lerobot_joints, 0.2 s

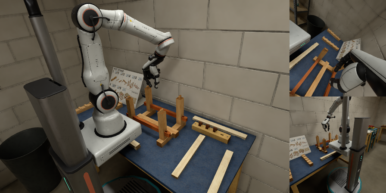R joints 14 -5 123 -125 -82 87, 432 8 335, 4 -13 -99, 3 99 -13, 7, tips 30 42 177, 29 90 178, 8 50 103, -13 47 96, -28 47 88. Torso joints 588. Base. Camera -316 -684 804, 61 64 -47, 68 -72 -10
{"j1.pos": 13.5, "j2.pos": -4.6, "j3.pos": 123.3, "j4.pos": -125.1, "j5.pos": -81.5, "j6.pos": 87.0, "grip.pos": 5, "thumb_x.pos": 29.9, "thumb_y.pos": 41.6, "thumb_z.pos": 177.1, "index_x.pos": 29.5, "index_y.pos": 90.2, "index_z.pos": 178.2, "middle_x.pos": 8.1, "middle_y.pos": 50.4, "middle_z.pos": 102.7, "ring_x.pos": -13.1, "ring_y.pos": 47.0, "ring_z.pos": 96.0, "little_x.pos": -27.8, "little_y.pos": 47.3, "little_z.pos": 87.8, "t1.pos": 588.4, "forward.pos": 0.0, "left.pos": 0.0, "turn_left.pos": 0.0}

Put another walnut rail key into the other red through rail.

{"j1.pos": 18.7, "j2.pos": -4.3, "j3.pos": 123.0, "j4.pos": -125.4, "j5.pos": -78.5, "j6.pos": 88.6, "grip.pos": 5, "thumb_x.pos": 29.8, "thumb_y.pos": 41.1, "thumb_z.pos": 177.5, "index_x.pos": 29.5, "index_y.pos": 90.1, "index_z.pos": 178.2, "middle_x.pos": 8.1, "middle_y.pos": 50.5, "middle_z.pos": 102.7, "ring_x.pos": -13.7, "ring_y.pos": 47.1, "ring_z.pos": 94.8, "little_x.pos": -26.7, "little_y.pos": 47.9, "little_z.pos": 88.2, "t1.pos": 588.4, "forward.pos": 0.1, "left.pos": -0.2, "turn_left.pos": 0.0}
